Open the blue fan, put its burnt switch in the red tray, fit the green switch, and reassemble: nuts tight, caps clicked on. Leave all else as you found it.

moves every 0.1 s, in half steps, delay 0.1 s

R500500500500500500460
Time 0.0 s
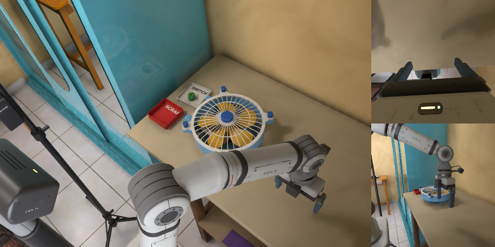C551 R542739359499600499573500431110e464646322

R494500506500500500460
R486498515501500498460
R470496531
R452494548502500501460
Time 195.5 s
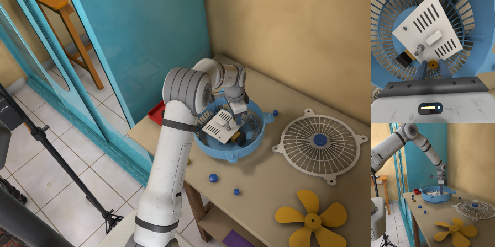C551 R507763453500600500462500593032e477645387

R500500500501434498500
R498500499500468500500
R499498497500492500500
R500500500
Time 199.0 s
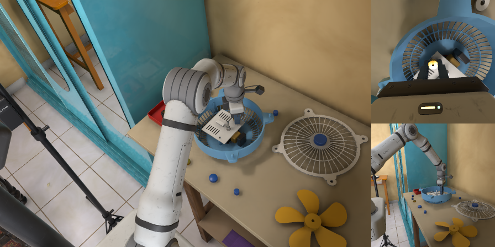C551 R507763453501600499496499400022e477646387

R497498501503608502500
R500498500502608501500
R500498500502608501500
R500498500502604501500
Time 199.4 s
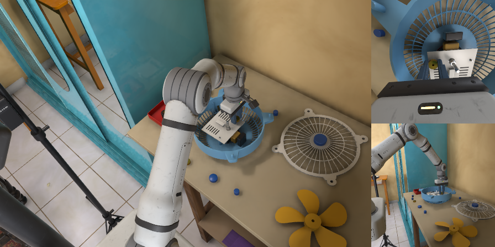C551 R506763453500600499426500433022e477646387

R500498500502594501500
R500498500502570501500
R500498500502544501500
R500498500502522501500
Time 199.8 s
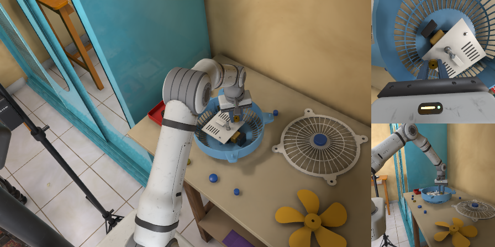C551 R506763453500600500400500492022e477646387

hold
hold
hold
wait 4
R500496500500500500510
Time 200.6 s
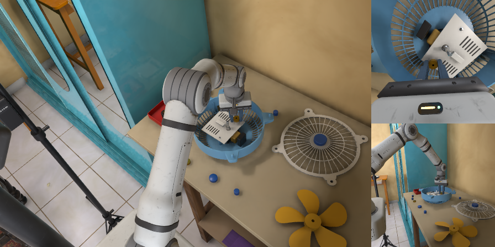C551 R506763453500600500400500502022e477646387

hold
R500498500
hold
R500500500
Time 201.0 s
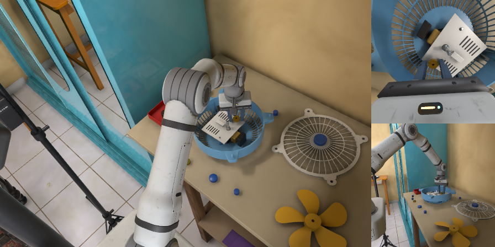C551 R506763453500600500400500502032e477645387

hold
R500498500500482500500
R500498500500452500500
R500498500500422500500
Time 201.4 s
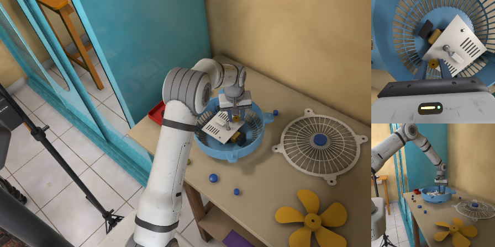C551 R506763453500600500400500492032e477645387

R498498499500402500500
R498500499501392498500
R500500500501388498500
R500500500500386500500
